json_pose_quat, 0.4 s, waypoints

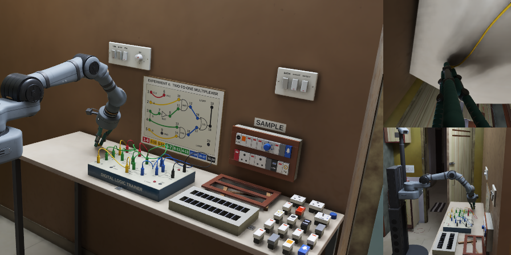R 732 134 29, 16 49 -86, -27 -81 -52, 14. Base. Camera -688 -1132 682, 84 46 -28, 49 -87 7
{"arm": {"position": [0.732, 0.134, 0.029], "rotation": [0.264, -0.952, 0.152, -0.042], "gripper": 0.014}, "base": [0.000, 0.000, 0.000]}

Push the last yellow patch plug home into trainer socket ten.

{"arm": {"position": [0.728, 0.112, 0.075], "rotation": [0.181, -0.973, 0.138, -0.034], "gripper": 0.000}}
